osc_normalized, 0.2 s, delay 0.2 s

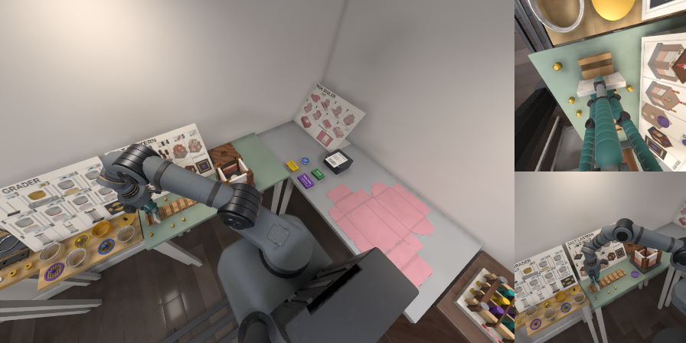R 549 379 51, 0 0 -100, 87 49 0, 20. Base. Camera 3 131 839, 50 -31 -81, -52 -85 0

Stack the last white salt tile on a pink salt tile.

[0.009, -0.131, 0.148, 0.008, 0.009, -0.106, 0.83, 0.000, 0.000, 0.000]
